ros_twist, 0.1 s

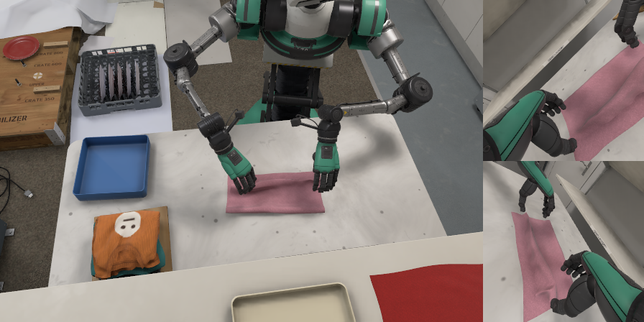R 651 -167 76, 2 0 -100, 59 81 2, 57, tips 15 11 124, 21 83 125, 4 84 125, -12 83 122, -28 86 109. L 610 76 55, 11 1 -99, -99 -5 -11, 60, tips 15 -9 124, 21 -84 125, 4 -84 125, -13 -84 122, -28 -87 109. Base. Camera 1223 -118 1093, -53 -4 -85, -11 99 2

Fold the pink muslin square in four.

right_twist: {linear: {x: 0.026, y: 0.017, z: -0.054}, angular: {x: 0.03, y: 0.00, z: -0.58}}
right_gripper: {position: 0.057}
right_thumb: {thumb_x: 0.000, thumb_y: 0.000, thumb_z: 0.000}
right_index: {index_x: 0.000, index_y: 0.000, index_z: 0.000}
right_middle: {middle_x: 0.000, middle_y: 0.000, middle_z: 0.000}
right_ring: {ring_x: 0.000, ring_y: 0.000, ring_z: 0.000}
right_little: {little_x: 0.000, little_y: 0.000, little_z: 0.000}
left_twist: {linear: {x: 0.028, y: 0.003, z: -0.033}, angular: {x: 0.01, y: 0.12, z: -0.04}}
left_gripper: {position: 0.060}
left_thumb: {thumb_x: 0.000, thumb_y: 0.000, thumb_z: 0.000}
left_index: {index_x: 0.000, index_y: 0.000, index_z: 0.000}
left_middle: {middle_x: 0.000, middle_y: 0.000, middle_z: 0.000}
left_ring: {ring_x: 0.000, ring_y: 0.000, ring_z: 0.000}
left_little: {little_x: 0.000, little_y: 0.000, little_z: 0.000}
cmd_vel: {linear: {x: 0.000, y: 0.000}, angular: {z: 0.00}}
